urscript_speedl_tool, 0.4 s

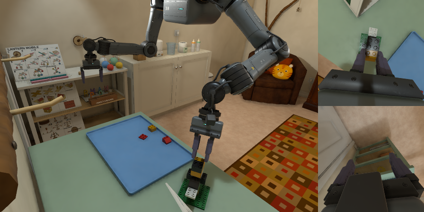R -397 415 1157, -2 100 -7, 90 5 44, 94. L 146 433 507, -16 92 -36, -91 0 41, 30. Base. Camera 1357, 1 45 89, 100 -2 0

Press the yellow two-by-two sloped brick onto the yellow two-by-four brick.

speedl(in_tool([0.000, 0.000, 0.000, 0.00, 0.00, 0.00]), a=5) # right
rq_move(0) # right
speedl(in_tool([0.009, 0.000, -0.013, 0.00, 0.01, 0.00]), a=5) # left
rq_move(127) # left
set_base([0.000, 0.000, 0.000])
